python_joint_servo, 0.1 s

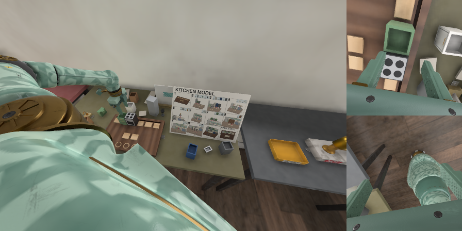R joints 113 92 -111 125 -126 110 -114, 308 -425 303, 0 0 -100, -93 -36 0, 110. L joints 90 96 -120 93 108 -69 134, 269 597 144, 0 0 -100, 88 48 0, 58. Torso joints 475. Base. Head 39 50. Camera 86 49 668, 49 40 -77, 63 -77 0
right.servo_j([1.967, 1.613, -1.937, 2.176, -2.205, 1.914, -1.993])
right.gripper.move(0.110)
left.servo_j([1.578, 1.674, -2.086, 1.615, 1.882, -1.208, 2.345])
left.gripper.move(0.058)
torso.move(0.475)
base.move(0.000, 0.000, 0.000)
head.move(0.687, 0.879)

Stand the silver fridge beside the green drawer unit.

left.servo_j([1.591, 1.555, -2.013, 1.587, 1.932, -1.312, 2.388])
left.gripper.move(0.070)
